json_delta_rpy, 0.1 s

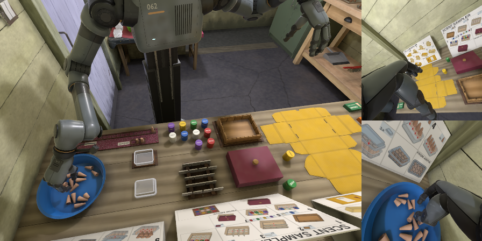R 448 -523 912, -8 -14 -99, 74 -67 4, 9, tips 17 29 123, 25 64 125, 6 43 74, -13 40 67. L 371 420 1226, 1 0 -100, -98 -17 -1, 96, tips 17 13 122, 29 -106 123, 6 -107 125, -18 -107 121. Base. Camera 796 -207 1551, -59 21 -78, 35 94 -1

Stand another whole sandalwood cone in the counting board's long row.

{"right": {"position": {"x": 8.6, "y": -0.9, "z": -13.2}, "rotation": {"roll": 2.3, "pitch": -1.2, "yaw": -0.8}, "grip": 0.08}}
